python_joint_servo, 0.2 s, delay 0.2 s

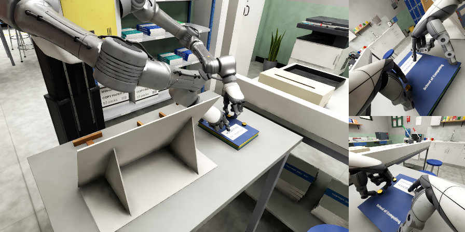R joints 78 12 -95 83 -153 48 -51, 565 209 38, -1 53 -85, 100 -1 -2, 74, tips 8 -12 132, 16 108 135, 7 47 81, -11 43 72. L joints 19 59 -39 111 47 -46 14, 586 312 33, 3 -2 -100, -83 55 -4, 13, tips 16 -30 122, 18 -71 123, 7 -47 80, -11 -44 71. Torso joints 828. Base. Camera 832 -529 565, -46 70 -55, 82 57 4
right.servo_j([1.354, 0.216, -1.655, 1.446, -2.663, 0.846, -0.885])
right.gripper.move(0.074)
right.move_thumb(0.008, -0.012, 0.132)
right.move_index(0.016, 0.108, 0.135)
right.move_middle(0.007, 0.047, 0.081)
right.move_ring(-0.011, 0.043, 0.072)
left.servo_j([0.326, 1.021, -0.689, 1.937, 0.826, -0.807, 0.241])
left.gripper.move(0.013)
left.move_thumb(0.016, -0.030, 0.122)
left.move_index(0.018, -0.071, 0.123)
left.move_middle(0.007, -0.047, 0.080)
left.move_ring(-0.011, -0.044, 0.071)
torso.move(0.828)
base.move(0.000, 0.000, 0.000)

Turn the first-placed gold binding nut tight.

right.servo_j([1.339, 0.206, -1.662, 1.426, -2.664, 0.844, -0.882])
right.gripper.move(0.058)
right.move_thumb(0.009, -0.006, 0.134)
right.move_index(0.010, 0.098, 0.137)
right.move_middle(0.006, 0.047, 0.081)
right.move_ring(-0.010, 0.043, 0.071)
left.servo_j([0.224, 0.848, -0.584, 1.977, 0.410, -1.058, 0.697])
left.gripper.move(0.012)
torso.move(0.827)
